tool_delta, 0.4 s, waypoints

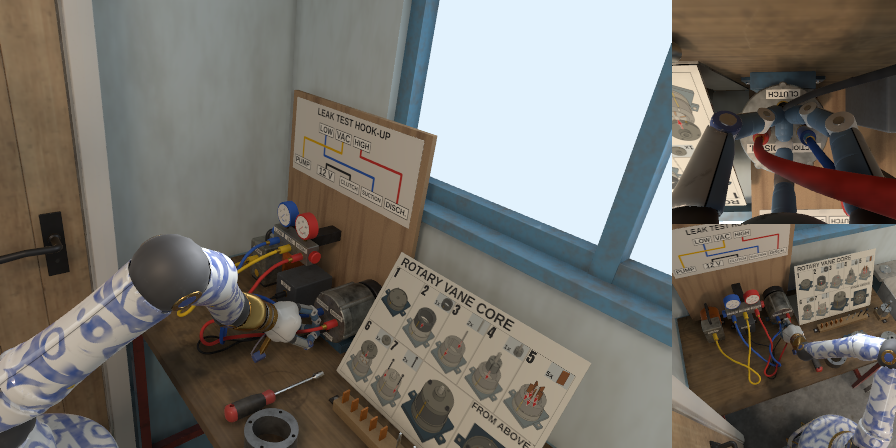R 17 674 902, 66 53 53, -33 -44 84, 0, tips 0 -8 144, 7 5 144, -3 2 142. Base. Camera 1536, 4 41 91, 99 -10 0

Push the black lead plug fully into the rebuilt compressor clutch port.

R499500500500500500501t500504498i494496497m504498499 B500500500
